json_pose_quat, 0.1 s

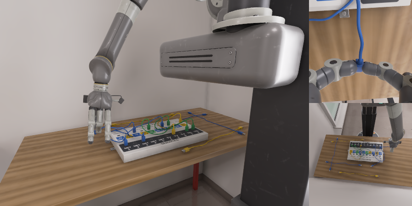R 504 256 118, -2 16 -99, -98 17 5, 6, tips 0 -17 157, 30 105 172, 0 12 158, -30 94 176. Base. Camera -217 405 404, 83 -50 -23, -52 -85 -1
{"arm": {"position": [0.504, 0.256, 0.118], "rotation": [0.044, -0.640, 0.764, 0.068], "gripper": 0.006, "thumb": [0.000, -0.017, 0.157], "index": [0.030, 0.105, 0.172], "middle": [0.000, 0.012, 0.158], "ring": [-0.030, 0.094, 0.176]}, "base": [0.000, 0.000, 0.000]}

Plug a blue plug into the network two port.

{"arm": {"position": [0.495, 0.218, 0.137], "rotation": [-0.055, -0.641, 0.766, -0.019], "gripper": 0.000, "thumb": [0.000, -0.001, 0.147], "index": [0.030, 0.101, 0.174], "middle": [0.000, -0.012, 0.143]}}
